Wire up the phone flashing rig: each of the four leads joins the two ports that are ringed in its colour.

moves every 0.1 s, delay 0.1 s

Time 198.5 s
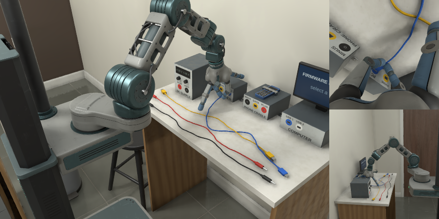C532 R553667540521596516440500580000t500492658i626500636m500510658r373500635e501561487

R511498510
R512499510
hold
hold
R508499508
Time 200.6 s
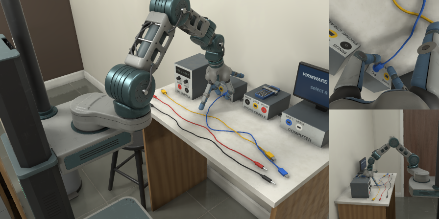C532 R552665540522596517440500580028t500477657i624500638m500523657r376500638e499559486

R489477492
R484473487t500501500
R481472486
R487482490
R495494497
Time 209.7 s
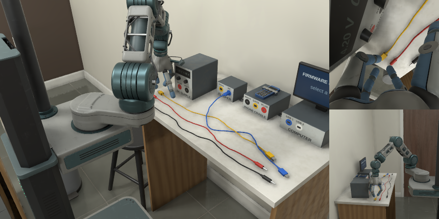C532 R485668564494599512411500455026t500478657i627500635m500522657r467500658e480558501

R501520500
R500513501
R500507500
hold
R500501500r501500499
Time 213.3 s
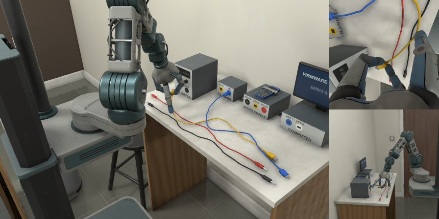C532 R500659531527593526404522519009t500487655i604500653m500515658r402500656e468545467

R522500470505518495500
R525500480505517497500
R529500495504516503500
R533500508503516508500
R537499521502516510500
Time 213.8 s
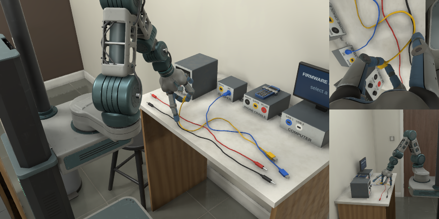C532 R513659521537590524416521549009t500487655i600500655m500515658r403500656e471545465

R539499529502516510500
R539499532503515510500e528517523
R539500532504515510500e529518522
R537503531504516510500
R533507532503515510500
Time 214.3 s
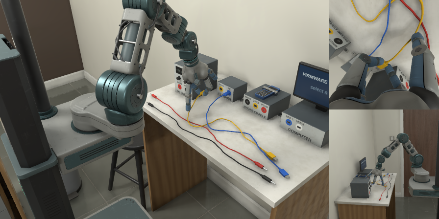C532 R533659536525595519431503572009t500487655i600500655m500515658r403500656e487553478

R520506521502509506500
R507501507
hold
hold
hold
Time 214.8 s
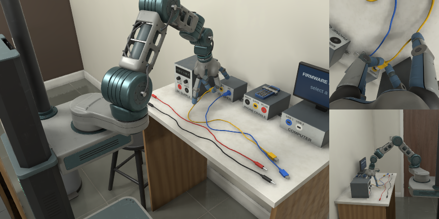C532 R540661543520596519440497580009t500487655i600500655m500515658r403500656e492557483

Rt500531478i514500491m500448448r484500490
Ri517500489r479500487
Ri517500488r480500487
Rt500532478i515500488m500448449r483500487
Ri512500489
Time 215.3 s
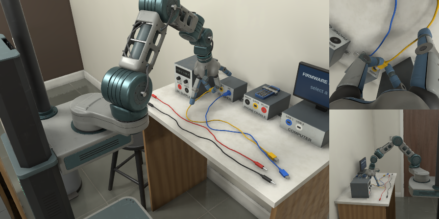C532 R540661543520596519439497580009t500486656i616500645m500515658r383500644e492557483

hold
hold
hold
hold
R503509506504498504500
R506517511507496506500
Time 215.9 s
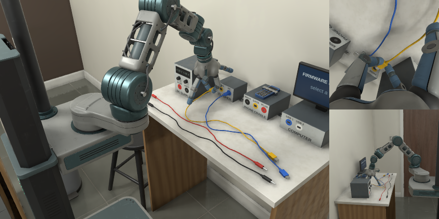C532 R540661543520596520439496579010t500486656i623500638m500515658r375500637e493558483

R511516513506497505500
R513508513
R511503510
R509501507
R507500504
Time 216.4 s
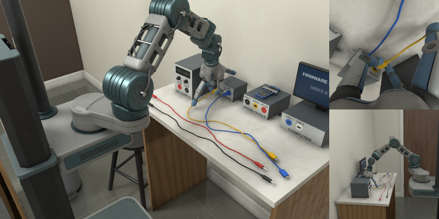C532 R545667549513596526437488577010t500486656i623500638m500515658r375500637e500563486

R504500504
R502501502
hold
R502500501
hold
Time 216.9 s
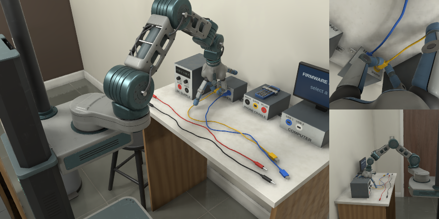C532 R547667550513596526437488577010t500486656i623500638m500515658r375500637e501563487

hold
R503500503
R505501504
R507500505
R508499505
R508500505
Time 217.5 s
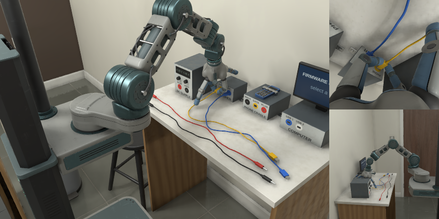C532 R548667551513596526437488577009t500486656i623500638m500515658r375500637e502564488

R509499506
R510498507501500499500
R511498508
hold
hold
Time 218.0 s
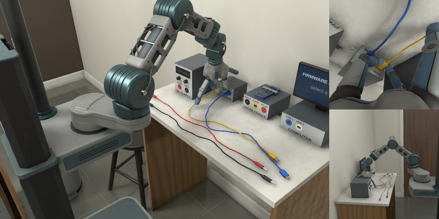C532 R549667552512596526436487576009t500486656i623500638m500515658r375500637e503565489

hold
hold
R505499503
R502499501
R500500500
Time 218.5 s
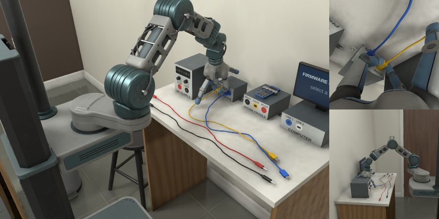C532 R549667552513596526437487576010t500486656i623500638m500515658r375500637e502564489

R499500498
hold
R499500499
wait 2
Rt500517490i502500499m500468479
R500500500t500501500i501500500m500501500
R500500501t500498500i499500501m500502500
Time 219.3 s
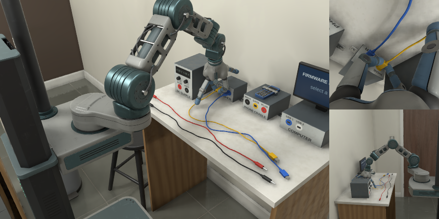C532 R549667552514595527437487576011t500486656i625500637m500516659r375500637e502564488

Rt500496500i499500500m500504500
Rt500493500i499500500m500506499
R500499501t500492500m500506498r501500501
R499494499t500495501m500503499
R498487496t500500501i501500500
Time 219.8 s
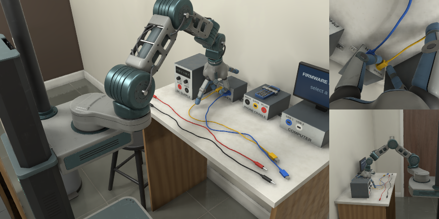C532 R549666552513595527437487576027t500477657i623500638m500523658r375500637e502563488

R494481493m500499500
R491477490i501500500
R486473486
R483472483
R487482488
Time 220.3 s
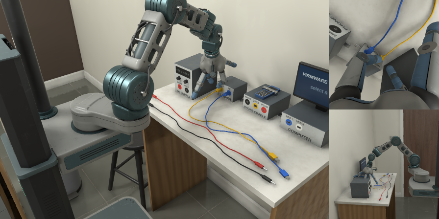C532 R543653546514595527437487576024t500479657i624500638m500522658r376500638e495555480

R495494496
hold
hold
hold
Rt500503500i503500497m500496500r513500510
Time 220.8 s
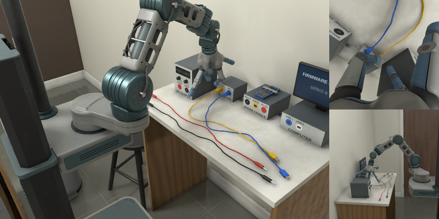C532 R541652545513595527437487576024t500479657i624500638m500522658r376500638e493554478

R500500500r521500515
hold
Rr522500512
Rr523500511
Rr524500509
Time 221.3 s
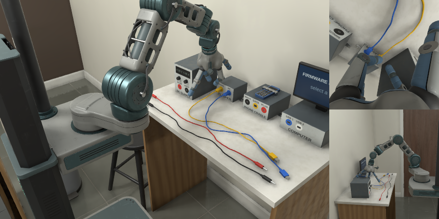C532 R541652545513595527437487576017t500482657i627500635m500518658r404500656e493554478

Rr524500508
Rr525500506
Rr525500504
Rr521500502
Rr515500500
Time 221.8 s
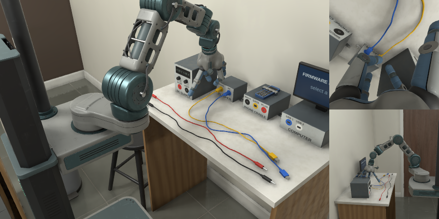C532 R541652545513595527437487576017t500482657i627500635m500518658r439500665e493554478

Rr511500499
Rr509500498
R496500495499497498500r508500498
R489500487497491493500r508500498
R483499481496487489500r508500497
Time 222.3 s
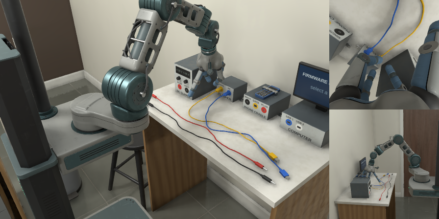C532 R540652542516595526432492573017t500482657i627500635m500518658r453500663e491552477

R481499479495485487500r508500497
R481500478495485487500r507500497e475492483
R481501479495486488500r507500496
R480500480495486488500r505500497
R480500484495486488500
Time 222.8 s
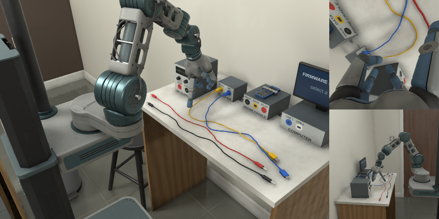C532 R530652531531592524416515552017t500482657i627500635m500518658r464500658e479547468

R479501487494485489500
R478500489494485492500
R476500493495484496500
R474501497494483501500
R472501502494483504500
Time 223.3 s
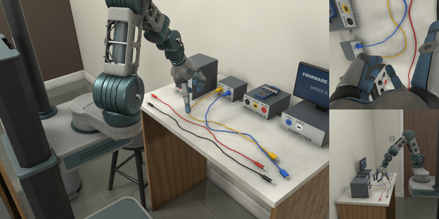C532 R518652526534590525407529524017t500482657i627500635m500518658r465500657e471544463

R471500507493482506500
R470500508493482506500
R470500509494482505500
R470501510494482505500
R469501511494482506500
